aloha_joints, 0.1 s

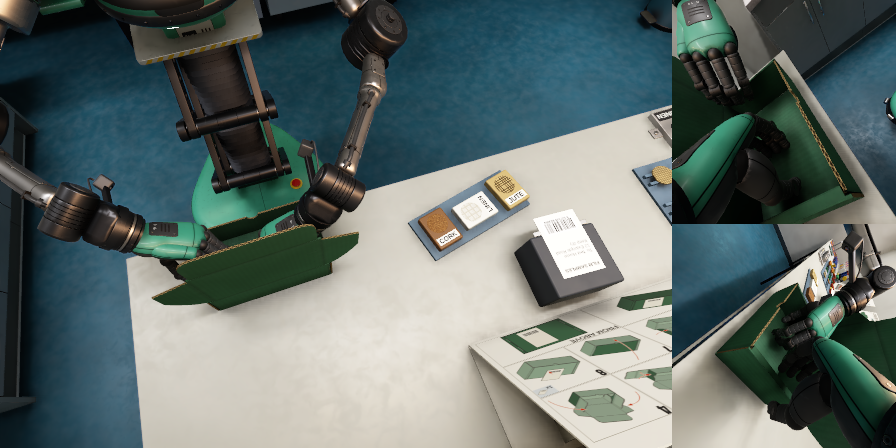R joints 66 38 -59 88 85 -60 -65, 584 -82 920, 42 3 -91, -8 100 -1, 42, tips 14 19 124, 21 75 126, 4 75 125, -13 76 121, -28 78 109. L joints 67 26 -57 68 88 -74 -57, 568 65 868, 0 1 -100, -6 100 1, 42, tips 15 -18 124, 21 -74 125, 4 -76 125, -12 -76 122, -27 -78 109. Torso joints 251. Base. Camera 844 94 1565, -39 10 -92, 29 96 -2
[1.164, 0.448, -1.000, 1.187, 1.533, -1.295, -0.987, 0.43, 0.015, -0.018, 0.124, 0.021, -0.074, 0.125, 0.004, -0.076, 0.125, -0.012, -0.076, 0.122, -0.027, -0.078, 0.109, 1.156, 0.672, -1.023, 1.539, 1.476, -1.051, -1.141, 0.43, 0.014, 0.019, 0.124, 0.021, 0.075, 0.126, 0.004, 0.075, 0.125, -0.013, 0.076, 0.121, -0.028, 0.078, 0.109, 0.251, 0.000, 0.000, 0.000]

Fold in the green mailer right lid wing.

[1.161, 0.439, -1.017, 1.166, 1.514, -1.295, -0.993, 0.46, 0.015, -0.017, 0.124, 0.021, -0.078, 0.126, 0.004, -0.076, 0.126, -0.012, -0.076, 0.122, -0.027, -0.079, 0.109, 1.256, 0.616, -1.049, 1.421, 1.562, -1.185, -1.053, 0.45, 0.014, 0.018, 0.124, 0.021, 0.075, 0.126, 0.004, 0.076, 0.125, -0.013, 0.076, 0.121, -0.028, 0.078, 0.109, 0.251, 0.000, 0.000, 0.000]
